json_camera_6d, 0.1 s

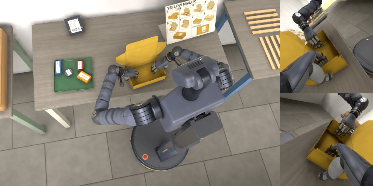R 142 -165 1685, -8 35 93, -93 31 -20, 74, tips 15 3 124, 21 91 125, 3 93 127, -13 91 122, -27 92 108. L -63 -102 1628, -1 32 95, -94 33 -12, 41, tips 15 -23 124, 21 -80 126, 4 -80 125, -13 -75 121, -28 -73 109. Base. Camera 1534, 6 -35 -94
{"right": {"position": [0.142, -0.165, 1.685], "rotation": [0.356, 0.886, -0.298, -0.931, 0.308, -0.195], "gripper": 0.074, "thumb": [0.015, 0.003, 0.124], "index": [0.021, 0.091, 0.125], "middle": [0.003, 0.093, 0.127], "ring": [-0.013, 0.091, 0.122], "little": [-0.027, 0.092, 0.108]}, "left": {"position": [-0.063, -0.102, 1.628], "rotation": [0.354, 0.886, -0.299, -0.935, 0.333, -0.119], "gripper": 0.041, "thumb": [0.015, -0.023, 0.124], "index": [0.021, -0.080, 0.126], "middle": [0.004, -0.080, 0.125], "ring": [-0.013, -0.075, 0.121], "little": [-0.028, -0.073, 0.109]}, "base": [0.000, 0.000, 0.000]}

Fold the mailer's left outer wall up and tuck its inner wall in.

{"right": {"position": [0.145, -0.181, 1.640], "rotation": [0.356, 0.885, -0.300, -0.932, 0.313, -0.183], "gripper": 0.074, "thumb": [0.015, 0.004, 0.124], "index": [0.021, 0.091, 0.125], "middle": [0.004, 0.092, 0.126], "ring": [-0.013, 0.091, 0.122], "little": [-0.027, 0.092, 0.108]}, "left": {"position": [-0.068, -0.099, 1.632], "rotation": [0.354, 0.884, -0.304, -0.935, 0.327, -0.136], "gripper": 0.033, "thumb": [0.015, -0.028, 0.123], "index": [0.021, -0.075, 0.126], "middle": [0.004, -0.077, 0.125], "ring": [-0.012, -0.074, 0.122], "little": [-0.028, -0.075, 0.109]}, "base": [0.000, 0.000, 0.000]}
